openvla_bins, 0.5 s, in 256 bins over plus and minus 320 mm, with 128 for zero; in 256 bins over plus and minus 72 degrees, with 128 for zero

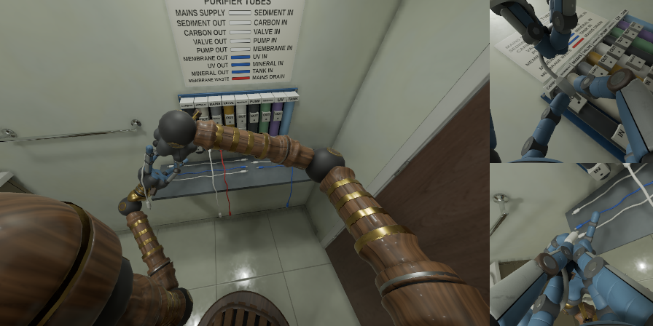R -267 -65 632, -41 5 91, 17 98 3, 5, tips 0 -8 182, 7 5 183, 0 17 175, -7 5 182. L -302 -42 695, 62 -79 5, 78 61 -14, 15, tips 0 18 177, 143 0 160, 0 -17 176, -143 0 160. Base. Head 15 44. Camera 1586, 0 -72 -70

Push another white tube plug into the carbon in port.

128 128 128 128 128 128 0 128 128 128 128 128 128 128 128 128 128 128 128 128 126 129 126 126 128 31 128 131 130 130 128 126 128 123 131 125 128 126 128 128 128 128 128
